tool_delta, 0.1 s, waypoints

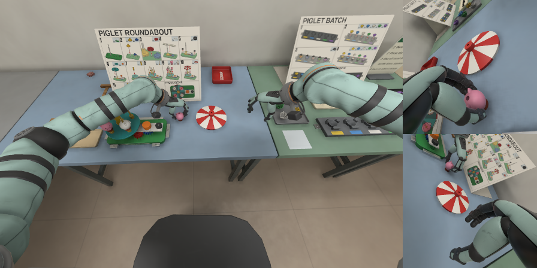R 203 394 339, 0 100 0, -70 0 71, 51, tips 13 8 105, 20 71 105, 5 71 106. L -97 488 412, 0 100 0, -88 0 -48, 28, tips 13 -17 104, 20 -58 105, 5 -58 105. Base. Head 1 46. Camera 516, 0 84 54, 100 0 0

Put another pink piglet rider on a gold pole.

R501500500499500499501t499500500i500500500m500500500 L499501493499500499486t501491499i500502500m500503499 E501497
